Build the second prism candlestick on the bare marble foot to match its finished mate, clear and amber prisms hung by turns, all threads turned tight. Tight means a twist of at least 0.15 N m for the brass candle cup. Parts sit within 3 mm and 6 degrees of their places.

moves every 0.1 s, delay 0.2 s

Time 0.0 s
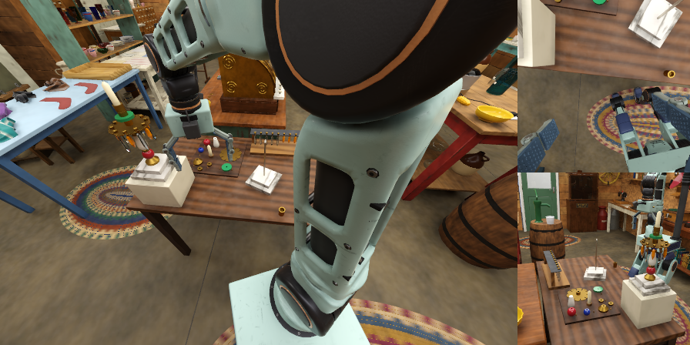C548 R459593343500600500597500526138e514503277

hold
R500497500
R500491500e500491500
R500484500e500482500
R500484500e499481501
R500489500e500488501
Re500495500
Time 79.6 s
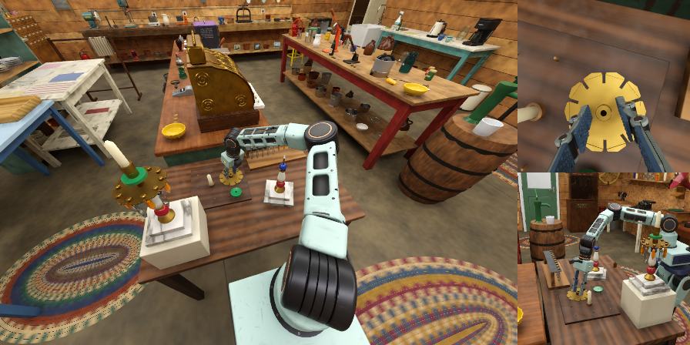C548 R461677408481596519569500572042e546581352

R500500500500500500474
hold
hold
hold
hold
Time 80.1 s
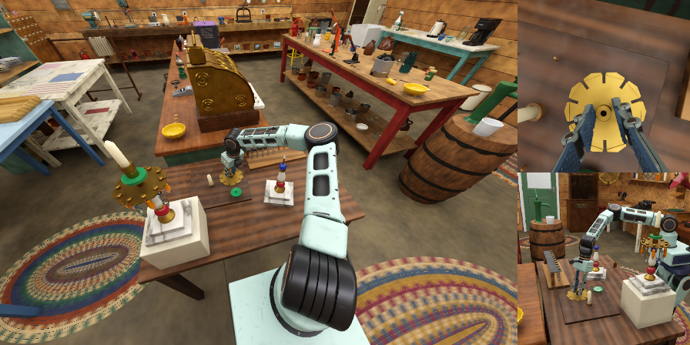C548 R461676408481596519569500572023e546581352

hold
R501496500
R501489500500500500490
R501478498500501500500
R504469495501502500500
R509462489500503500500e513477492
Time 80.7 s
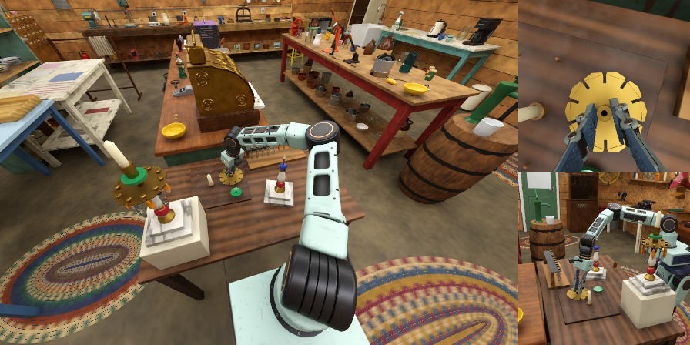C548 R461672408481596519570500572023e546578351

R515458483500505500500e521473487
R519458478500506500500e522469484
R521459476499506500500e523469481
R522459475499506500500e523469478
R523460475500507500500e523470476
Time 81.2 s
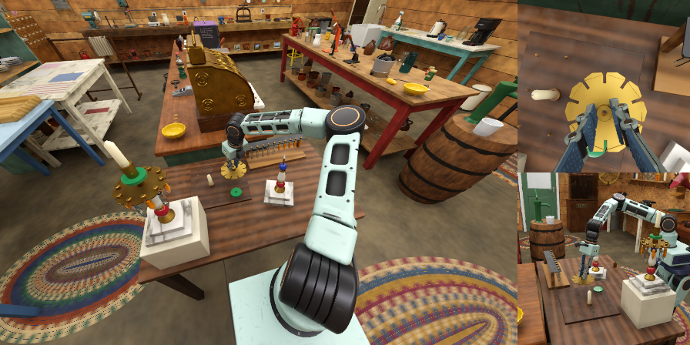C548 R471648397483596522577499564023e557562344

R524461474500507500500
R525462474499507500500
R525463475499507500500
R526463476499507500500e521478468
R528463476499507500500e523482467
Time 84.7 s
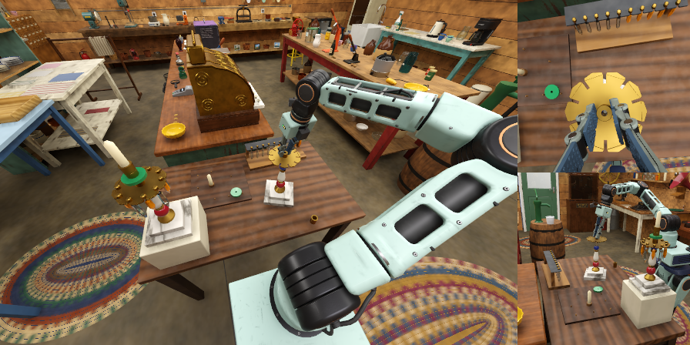C548 R525613380489596525591500542023e594546299

R500517500
R500520500e503507504
R500516500e503507504
R500510499e502504502
R500505499e500502501
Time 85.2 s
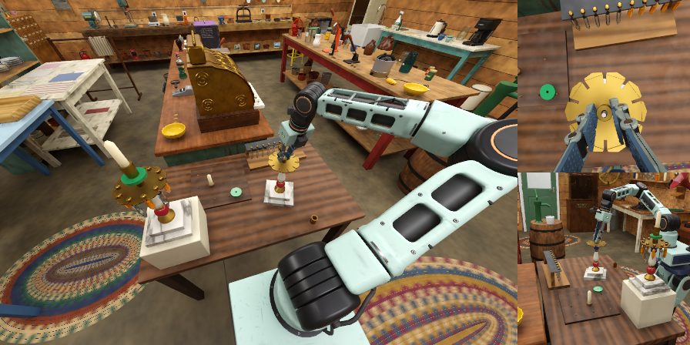C548 R525623380489596525591500542023e595549301

R499502500500500500514
R500500500
hold
hold
R500499498
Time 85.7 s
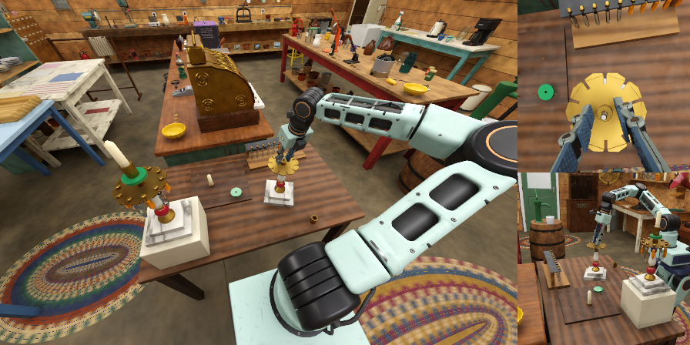C548 R525624381489596525591500542037e595550301

R503496493
R506491486
R504487478500498500500
R498487472500495500500e507498479
R483490470500492500500e503498489
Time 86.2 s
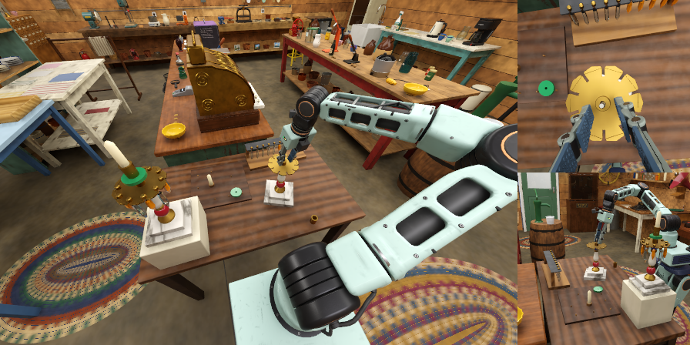C548 R527621374488596525590500543037e597548295

R467494471500490500500e497496502
R456499479499488500500e490494518
R451503487499486500537e483495530
R450509497499486500500e479498539
R450513504500485500500e476503544
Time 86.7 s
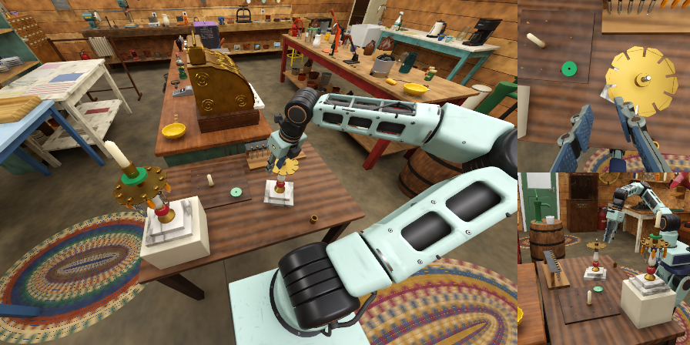C548 R509618362484596523580499560039e594545299

R453518511500485501500
R457522516500485501500
R461527519500485501500
R466532520500485501500e477525539
R472538521500485501500e480531536
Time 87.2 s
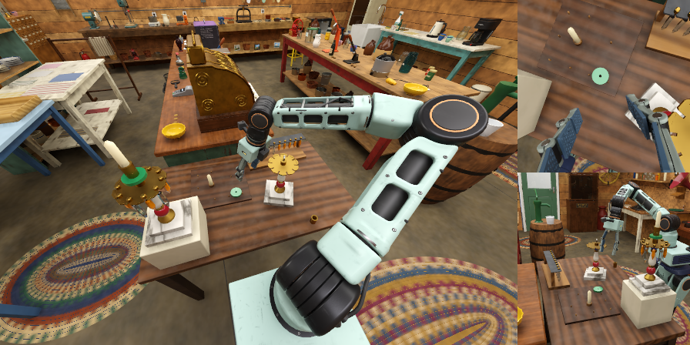C548 R484629368479596516560500580074e579549323

R478541520501486501500e483531529
R482545517501487501500e487533524
R487548514501487500500e488534521
R492548511501488500500e491532516
R495545507501490501500e495529511
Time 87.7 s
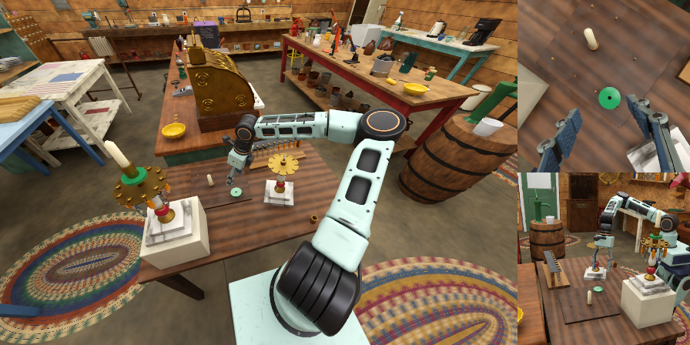C548 R472652377475596509536500593074e569567339

R499534504501494501500e499522506
R500522501501496500500e498514504
R501510501
hold
hold
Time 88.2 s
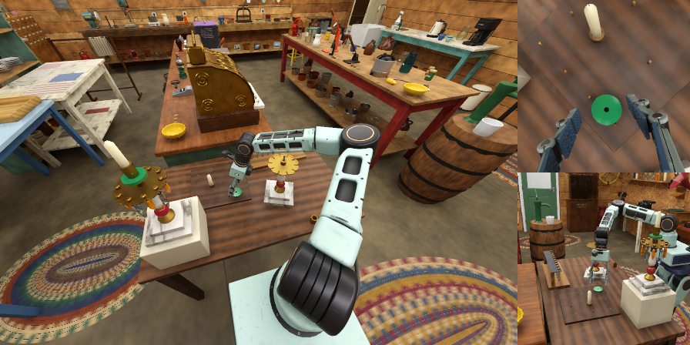C548 R470668379474596507524500597074e567577343

hold
R500505500
R500510500
R500515500
R500517500
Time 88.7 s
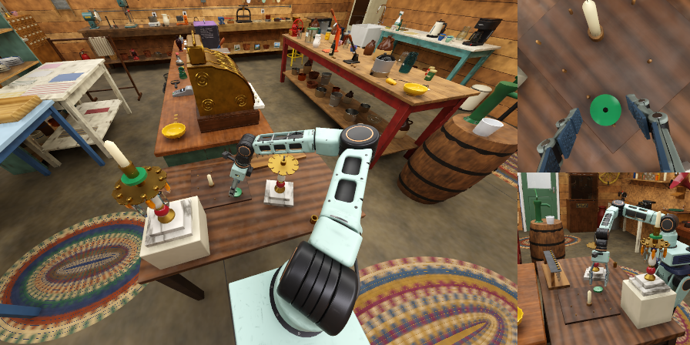C548 R470670379474596507525500597074e567578343

R499514500
R500509499
R500505500500499500500
R500502500
Re501505500
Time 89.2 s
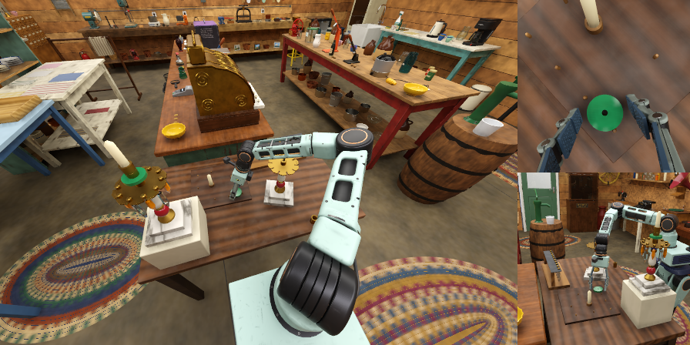C548 R470677379474596507524500597074e566581344

R500500500500500500474
hold
hold
hold
hold
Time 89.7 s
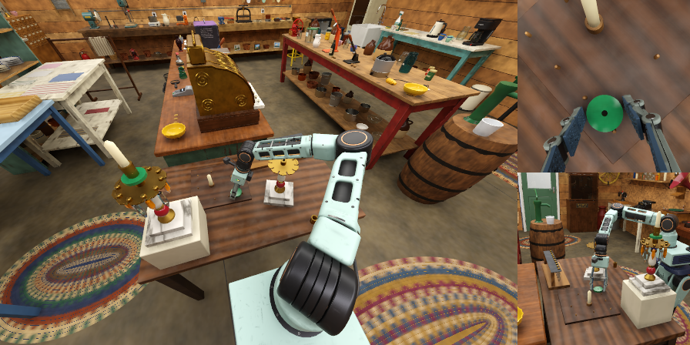C548 R470677379474596507524500597055e566582344

hold
R500498500500500500491
R500491500
R501482500500501500500
R503472500500504500500
R506463500500507500500e509478491
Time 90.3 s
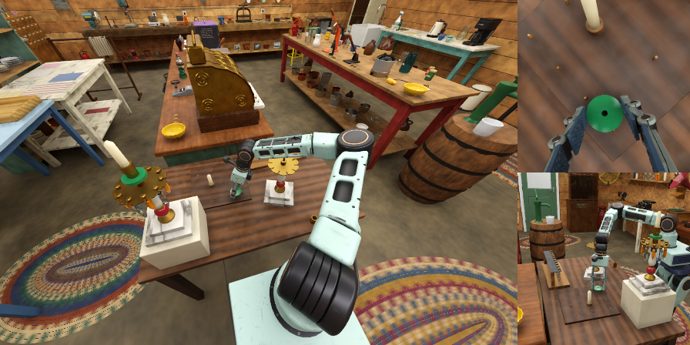C548 R470673379474596507525500597055e567579344

R513456500500510500500e514475486
R519453499499512500500e516471482
R523452499499514500500e517469478
R526452500500516500500e518469475
R528453500500516500500e517471473
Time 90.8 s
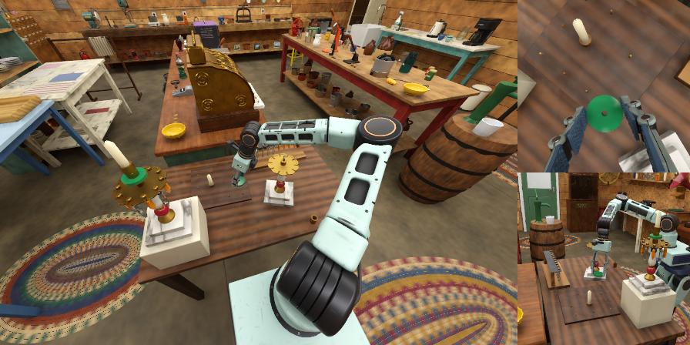C548 R478649379475596513544500590055e574564335

R529455500499516500500e515473472
R531457500499517500500e514474471
R532457501499517500500e513475470
R534457501500517500500e512477469
R535459500500516500500e510481469
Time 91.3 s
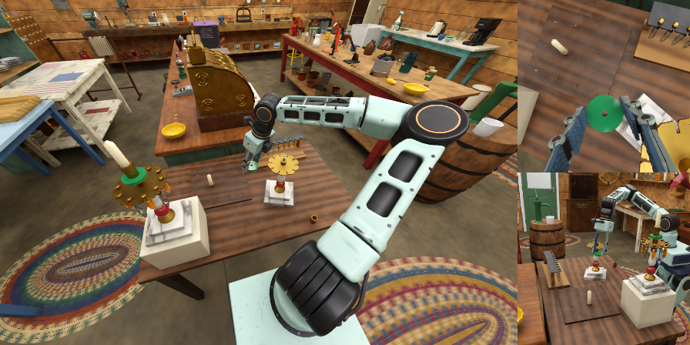C548 R495624379480596520570500571055e583549319

R537460501499516500500e509483470
R538462502499515500500e508485471
R539467503500514499500e508488473
R538474503500512499500e507493477
R530487503500508500500e506497484
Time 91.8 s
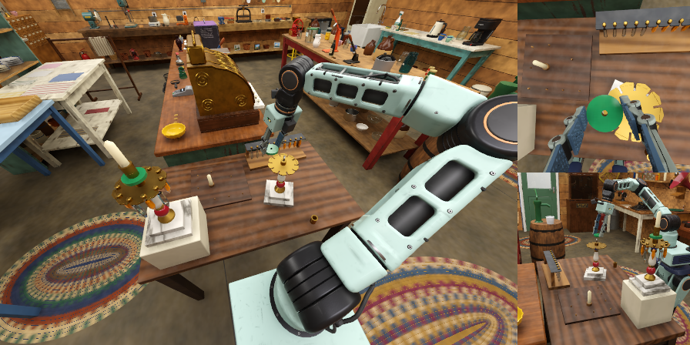C548 R516603379487596525588500548055e589540302

R520498504500505500500e505500492
R510502503
hold
hold
hold
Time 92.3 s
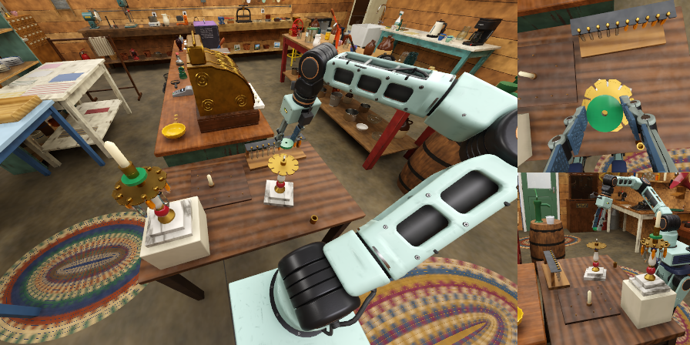C548 R525600380489596526592500540055e591540297

R501507499
R501514498
R501519498
R501522499
R500520500499500500500e503507504
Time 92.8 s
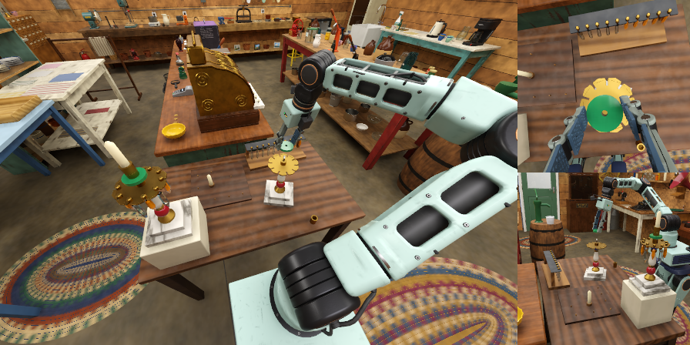C548 R526605380489596526592500540055e592541297

R500515501e502506505
R499510502e501504504
R499506502e500502503
R500505501e500502501
R501505500e501502500
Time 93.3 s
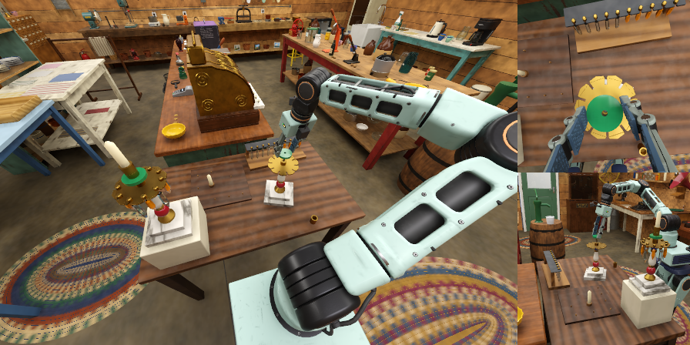C548 R525613380489596525592500540055e593544299

R501503500
hold
hold
R499505500
R499511500
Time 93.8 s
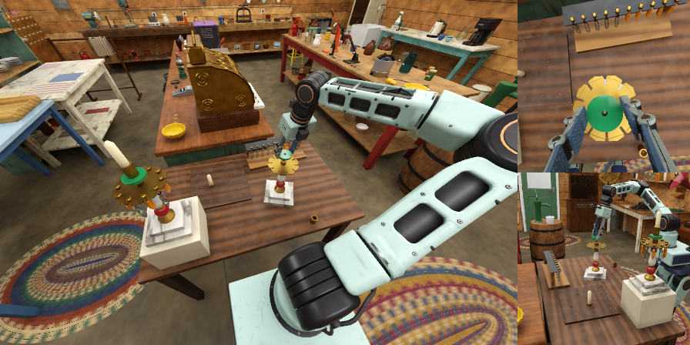C548 R526614381489596525592500540055e593544299

R500512500
R500509500
R500505500
R500503500500500500514
hold
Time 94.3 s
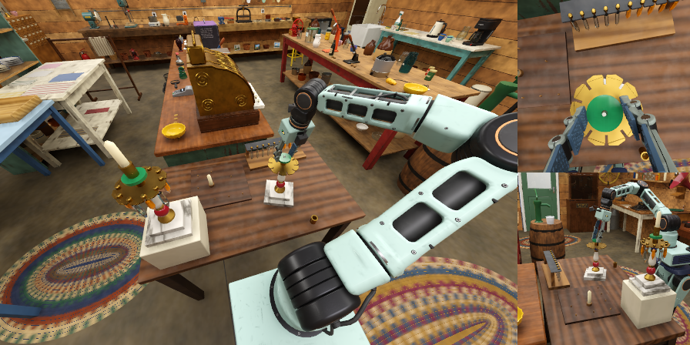C548 R525619381489596525592500540055e593545300

hold
hold
R501499499
R503495493
R506492486e506498485
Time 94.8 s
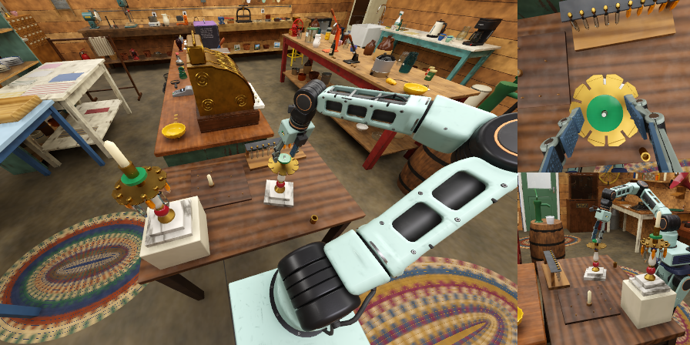C548 R526619380489596525592500540069e594545300

R512489477500501499500e509498477
R517491469498501499500
R523502465496502499500
R528515465495502499478
R529526468494502498500e513512473
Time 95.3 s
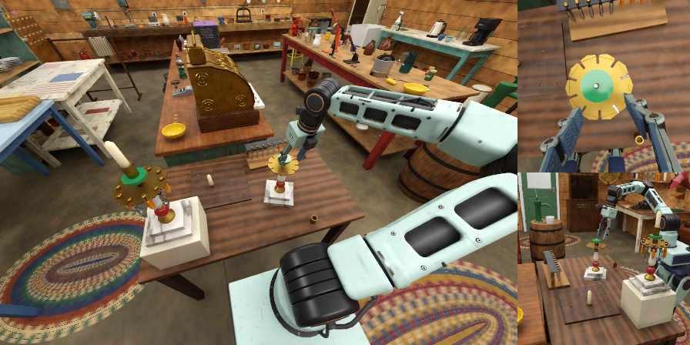C548 R535617365491597522593500538069e598544286

R528533472494503498500e511513479
R526538476494503498500e509512484
R525540479494503497500e507511489
R525541481494503497500e506511493
R523541483494503498500e506512496
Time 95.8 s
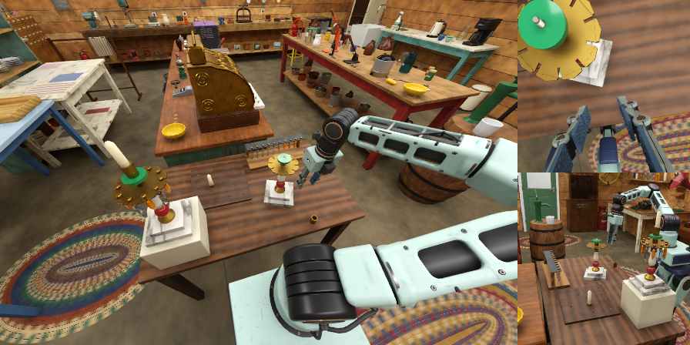C548 R548635352495599513594500534047e604551274

R522544484494503498500e507514499
R520544486495502497500e506515503
R517543489496502497500e506516506
R514540491496502498500e505515508
R510531494497502499500e504513507
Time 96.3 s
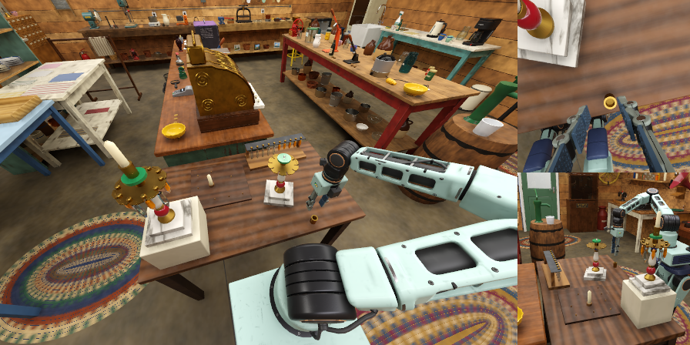C548 R561661343499600502596500529047e608560274

R504519498499501499500e503510505
R501509499
hold
hold
R499505499
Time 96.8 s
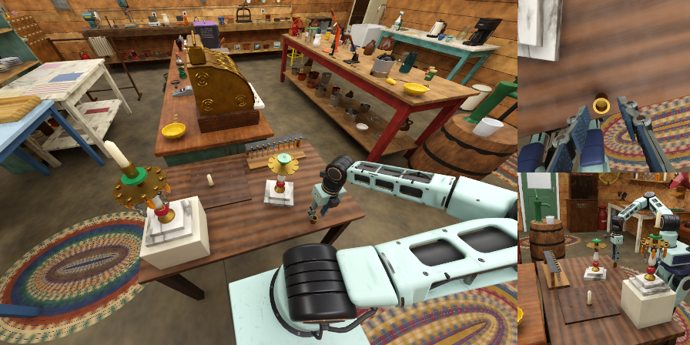C548 R562669342500600500596500527047e609564276

R498511498
R497515498
R498517498
R499514499
R500510500
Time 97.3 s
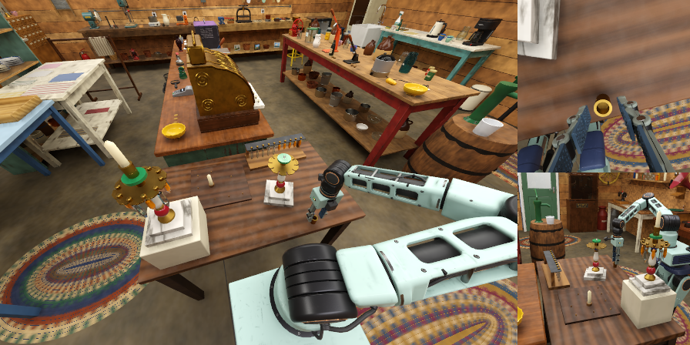C548 R561675341500600500596500528047e610567278

R500505500e501506501
R500502500e501505500
hold
hold
R500500500499500500474
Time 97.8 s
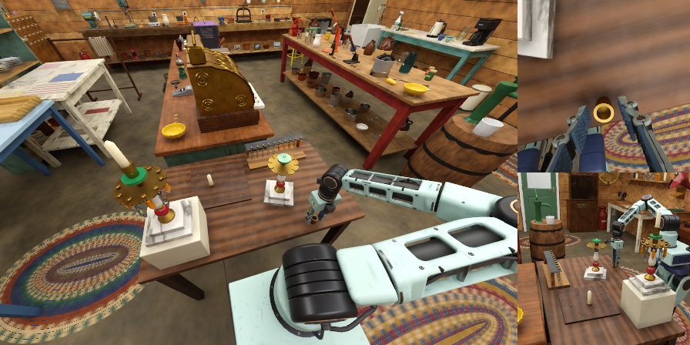C548 R561678341500600500596500527047e611570279

hold
hold
hold
hold
hold
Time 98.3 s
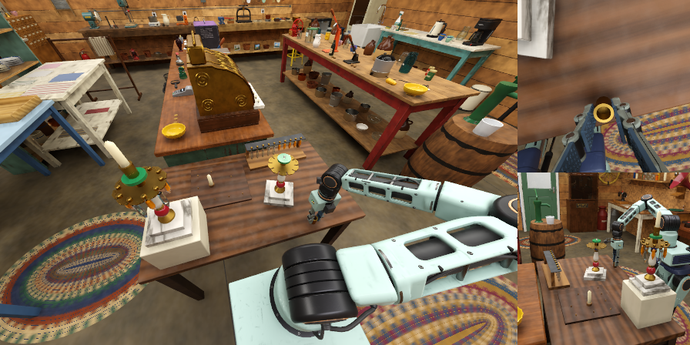C548 R561678341500600500596500527027e610570280

R500499500500500500493
R500493500
R500484500
R500474500e497484491
R499466501e496482490
R497459504e494478491
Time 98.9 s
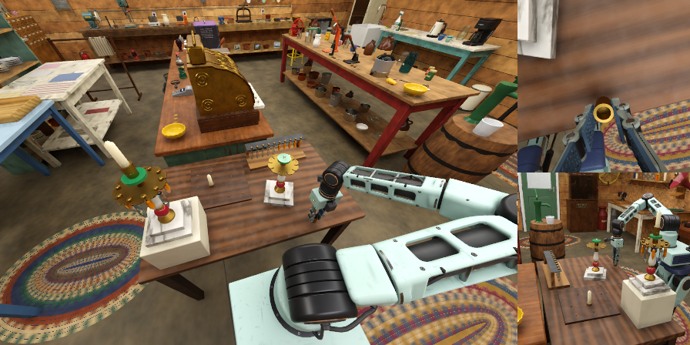C548 R561671341500600500596500527027e610565277

R495454507500500500500e492476494
R493452510e490477499
R490453513e490479504
R488454517e490482510
R486455520e489482514
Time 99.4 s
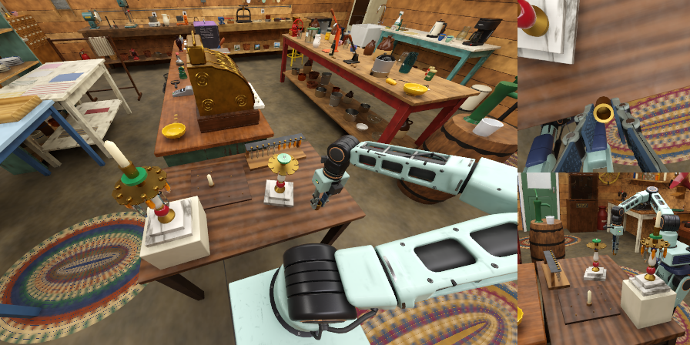C548 R558643346501600500596499527027e605553275

R484458522e487483519
R482460525e486485523
R480462527e485486526
R478465528e483487528
R477466530e481488530
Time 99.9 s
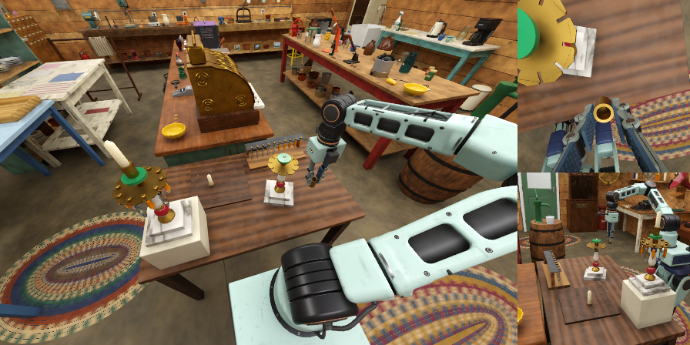C548 R549623358500600500596500527027e598544286

R475469531e479489531
R473473532e477491533
R472477533e476493534
R470483532e475496534
R470491528e476499531
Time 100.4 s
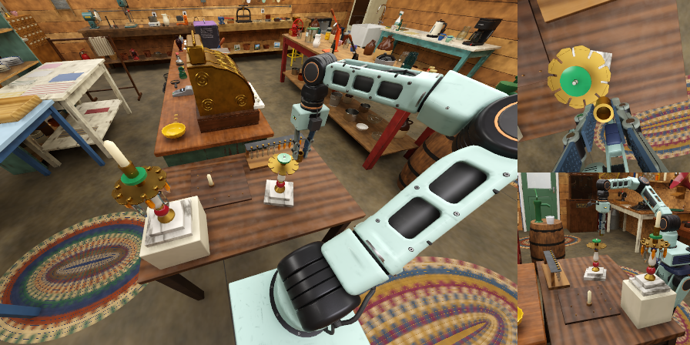C548 R533606377500600499596500527027e585538304

R476500518
R486506508
R494505502
hold
hold
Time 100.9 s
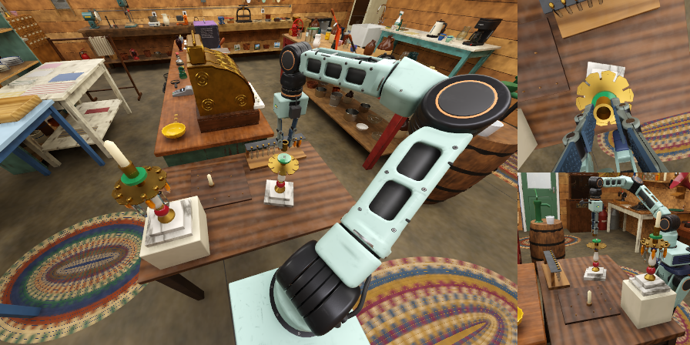C548 R524606384501600500596499527027e577538315

hold
R502502494
R503504489499500500500
R504505489
R503507492
R502508497
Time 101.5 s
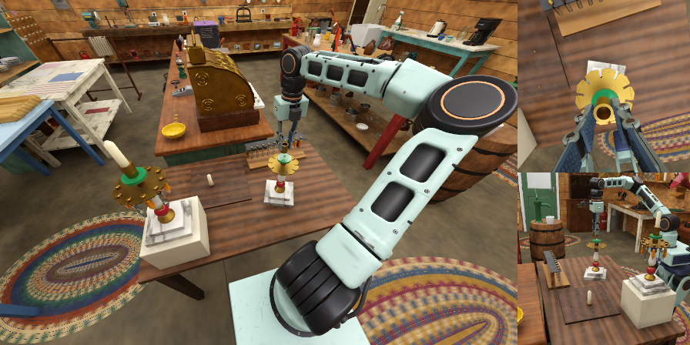C548 R525607381500600500596500527027e579538312

R501506501
R500505502
R499505501
R500504499
R500502499
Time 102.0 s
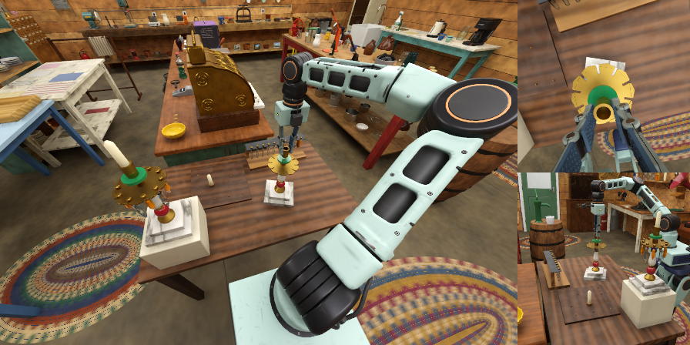C548 R526611380500600499596500527027e580539312

R500501500
hold
hold
R500500500500522500500e497494497
R500500500500544500500
R500500500500552500500e487480492
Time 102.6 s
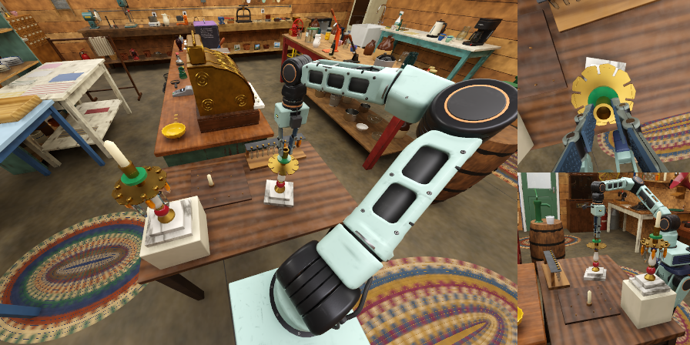C548 R526612380500600499597500523027e580538312

R500500500500552500500
R500500500500552499500e484481492
R500500500500552499500
R500500500500552499500e481482493
R500500500500551499500
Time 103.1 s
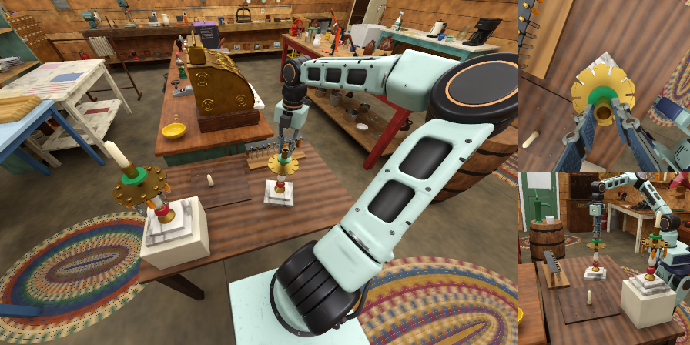C548 R526612380500600499573500431027e571527307

R500500500500552499500e479483494
R500500500499552499500
R500500500499551499500e479487495
R500500500500552499500
R500500500500552499500e480489496
